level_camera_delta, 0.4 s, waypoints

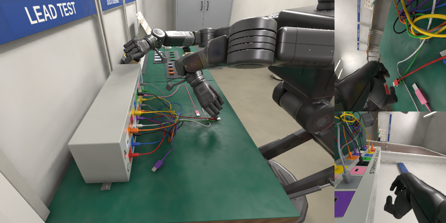R -185 238 716, -83 42 -37, 21 -38 -90, 6, tips 17 32 106, 18 62 108, 6 43 74, -10 40 66, -21 39 59. L 178 398 560, 57 82 6, -11 1 99, 16, tips 17 -25 107, 17 -69 110, 7 -44 74, -10 -40 66, -21 -39 60. Base. Camera 431, -1 56 83, 100 2 0

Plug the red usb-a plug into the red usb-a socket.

R500500500500500500499t500499500i500500500m500500500r500500500l500500500 L500500500500500500554t499537516i498464514m500500500r500500500l500500500
